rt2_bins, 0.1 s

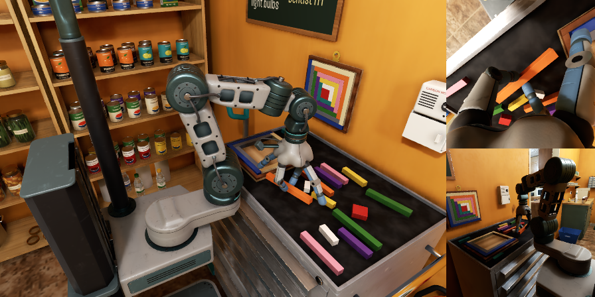R 418 -76 1019, -1 -1 -100, 96 26 -1, 15, tips 0 -17 157, 115 0 145, 0 17 157, -115 0 145. Base. Camera -34 -585 1567, 35 77 -54, 90 -43 -2

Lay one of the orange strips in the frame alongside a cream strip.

0 135 143 129 127 131 162 255 128 128 128 128 128 128 128 128 128 128 128 128 128 128 128
